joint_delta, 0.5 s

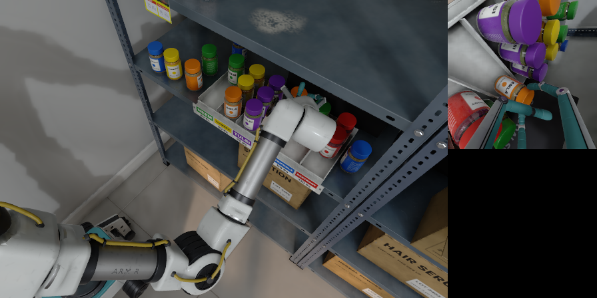R joints 35 31 -7 91 57 -69 -10, 781 -302 882, 67 45 -59, 62 10 78, 65, tips 0 54 154, 16 9 200, -39 21 199. Torso joints 316. Base. Camera 182 -520 1573, 40 33 -85, 63 -77 0

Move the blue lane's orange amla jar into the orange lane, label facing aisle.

R499500500501499500501514t500500500i508504499m485508500 B500500500
